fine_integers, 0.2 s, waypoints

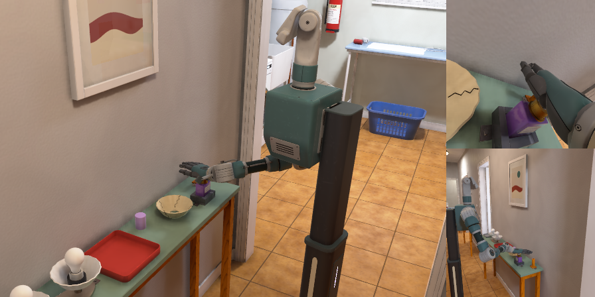R 545 -63 853, 44 -9 -89, 87 -19 45, 30, tips 56 104 74, 27 143 97, 4 154 102, -18 145 97, -40 123 85. Base. Camera -619 1263 1787, 56 -73 -40, -78 -62 4
54527,-6343,85338,21471,17268,4140,2961,5555,10370,7410,2684,14305,9666,415,15357,10167,-1751,14478,9749,-3984,12297,8493,0,0,0

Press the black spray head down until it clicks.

54264,-6434,83573,21421,17072,4323,2963,5566,10416,7393,2689,14306,9663,424,15288,10148,-1754,14433,9766,-3981,12297,8495,-1,3,2
